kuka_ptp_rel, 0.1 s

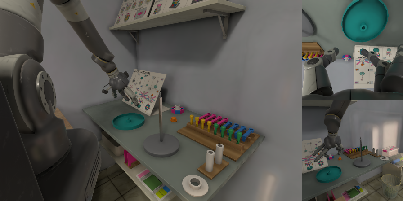R joints -11 36 -22 105 -28 28 -26, 669 -158 163, 27 -38 -89, 84 54 3, 67, tips 0 -54 176, 30 125 157, 0 37 178, -30 125 157. Torso joints 756. Base. Camera -177 -198 444, 94 -9 -33, -11 -99 -4

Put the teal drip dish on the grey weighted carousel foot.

PTP_REL {A1 -3.48, A2 4.17, A3 -2.58, A4 -3.96, A5 -0.40, A6 3.40, A7 5.29}
GRIP(54.1)
SET_thumb({thumb_x 0.0, thumb_y 5.0, thumb_z 0.0})
